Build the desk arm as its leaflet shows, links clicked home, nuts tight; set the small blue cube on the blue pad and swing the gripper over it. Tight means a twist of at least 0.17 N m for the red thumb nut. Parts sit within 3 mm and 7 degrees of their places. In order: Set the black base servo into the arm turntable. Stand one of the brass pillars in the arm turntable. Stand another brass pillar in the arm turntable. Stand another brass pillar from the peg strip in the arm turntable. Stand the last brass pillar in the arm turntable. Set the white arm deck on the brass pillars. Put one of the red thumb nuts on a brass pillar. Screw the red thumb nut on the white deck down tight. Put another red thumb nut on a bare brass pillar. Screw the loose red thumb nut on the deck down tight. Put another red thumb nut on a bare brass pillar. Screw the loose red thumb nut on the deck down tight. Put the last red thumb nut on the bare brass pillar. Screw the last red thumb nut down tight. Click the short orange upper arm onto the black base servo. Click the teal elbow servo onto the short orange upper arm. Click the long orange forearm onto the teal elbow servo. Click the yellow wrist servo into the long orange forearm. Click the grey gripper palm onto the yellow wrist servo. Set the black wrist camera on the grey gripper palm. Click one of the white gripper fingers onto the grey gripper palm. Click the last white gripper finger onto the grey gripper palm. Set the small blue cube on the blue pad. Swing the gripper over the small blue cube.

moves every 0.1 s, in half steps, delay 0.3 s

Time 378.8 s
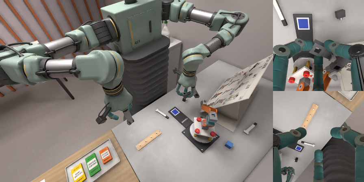C546 R472600316500600500443500582050t500467646i529516646m471517646e402535325 L552637370500600501528499596023t500520646i516490645m483490646e607562413

L571472455500392498500
L566488458498402498500
L546514472498434498500
L522532488498466500500
L506532501500490500500t499487494i488508494m515513491
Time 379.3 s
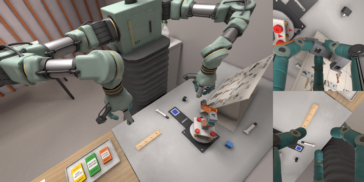C546 R472600316500600500443500582050t500467646i529516646m471517646e402535325 L569630360501600502447499585023t500520646i516490645m483491646e609553415

Lt499489495i491506496m513511493
hold
Li491506496
Lm513511492
L500498502
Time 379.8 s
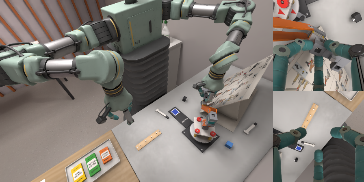C546 R472600316500600500443500582050t500467646i529516646m471517646e402535325 L573635357500600502429499571024t500520646i517490645m483491646e608556415

L498500498500504500500
L497502496500506498500
L497506496
L500508500
L500510502
L501512504
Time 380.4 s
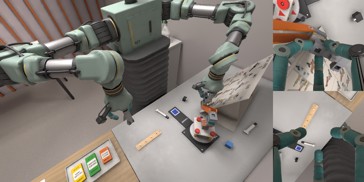C546 R472600316500600500443500582050t500467646i529516646m471517646e402535325 L573635357501600501431500573024t500520646i517490646m483491646e608557414

L501516504
L501518504
L500514502t499488495i492506496
Lt499488495
Lt499488494i491506495m514512491
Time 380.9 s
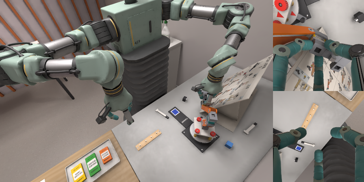C546 R472600316500600500443500582050t500467646i529516646m471517646e402535325 L573639357501600501431500573024t500520646i517490646m483491646e607559413

Lt499486494i488508494m516513490
Lt499485493i486509493m518514489
L501502504t499480490i481512489m523516485
L501510504t499471482i471518478m533522472
L501518504t499469480i468519474m536523468
L501526504t499469480
L501530504t499469481i469519476
